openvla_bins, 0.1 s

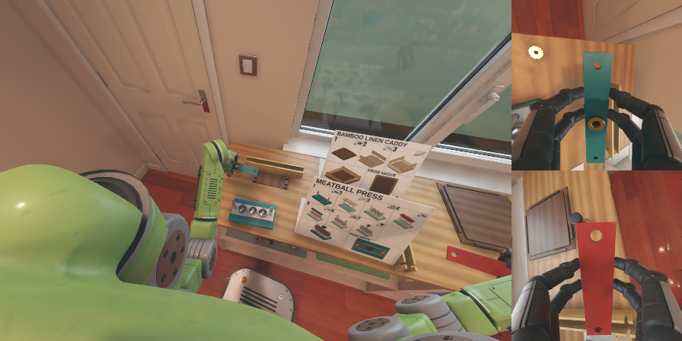R 778 310 517, 49 40 77, -38 90 -23, 41, tips 18 -28 146, 18 29 146, -18 29 146, -18 -28 146. L -120 -29 805, 5 11 99, 29 -95 9, 29, tips 18 22 145, 18 -23 145, -18 -23 146, -18 23 146. Base. Camera 1604, 0 -59 -81

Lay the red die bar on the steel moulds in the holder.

128 128 128 128 128 128 53 128 128 128 128 128 128 128 128 128 128 128 128 128 128 128 128 128 128 30 128 128 128 128 128 128 128 128 128 128 128 128 124 152 125
